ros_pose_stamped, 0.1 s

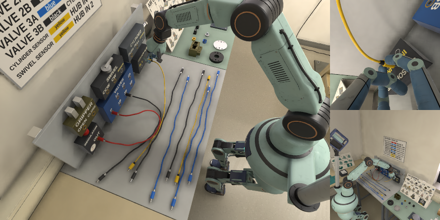R 614 -204 110, 33 -1 -95, 95 0 33, 18, tips 0 28 102, 12 1 144, -11 1 143. Base. Camera 312 435 787, 17 -49 -86, -94 -34 1
pose: {position: {x: 0.6138, y: -0.2036, z: 0.1095}, orientation: {x: 0.698, y: 0.696, z: 0.114, w: 0.120}}
gripper: {position: 0.0180}
thumb: {thumb_x: 0.0000, thumb_y: 0.0282, thumb_z: 0.1017}
index: {index_x: 0.0119, index_y: 0.0014, index_z: 0.1435}
middle: {middle_x: -0.0107, middle_y: 0.0010, middle_z: 0.1425}
base: {forward: 0.0000, left: 0.0000, turn_left: 0.000}

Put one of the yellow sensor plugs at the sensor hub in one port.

pose: {position: {x: 0.6156, y: -0.1968, z: 0.0865}, orientation: {x: 0.698, y: 0.697, z: 0.113, w: 0.120}}
gripper: {position: 0.0029}
thumb: {thumb_x: 0.0000, thumb_y: 0.0281, thumb_z: 0.1018}
index: {index_x: -0.0081, index_y: -0.0004, index_z: 0.1321}
middle: {middle_x: 0.0082, middle_y: 0.0000, middle_z: 0.1326}
base: {forward: -0.0001, left: 0.0000, turn_left: 0.000}
